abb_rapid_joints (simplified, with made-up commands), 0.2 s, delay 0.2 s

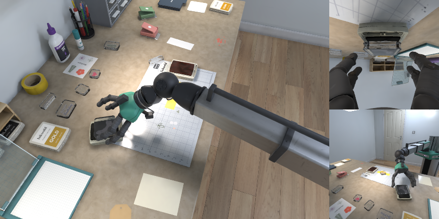R joints -30 196 197 43 -53 -147, 863 632 72, 25 77 -59, -95 31 0, 116, tips 18 -67 147, 18 64 147, -18 63 147, -18 -63 147. Torso joints 646. Camera 416 642 714, 52 -26 -82, -45 -89 0
MoveAbsJ [-30.4,195.7,197.1,42.7,-52.8,-146.5], v10, fine, tool0;
g_MoveTo 115.6;
Set_thumb [18.5,-67.4,147.3];
Set_index [18.4,64.2,147.1];
Set_middle [-18.4,63.1,146.9];
Set_ring [-18.4,-63.4,147.1];
Set_torso [645.7];

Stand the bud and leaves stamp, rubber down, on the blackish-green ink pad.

MoveAbsJ [-26.0,161.1,162.5,58.3,-50.7,-158.6], v800, fine, tool0;
g_MoveTo 120.3;
Set_thumb [18.4,-68.3,146.7];
Set_index [18.4,67.8,146.8];
Set_middle [-18.4,67.5,146.6];
Set_ring [-18.4,-68.1,146.4];
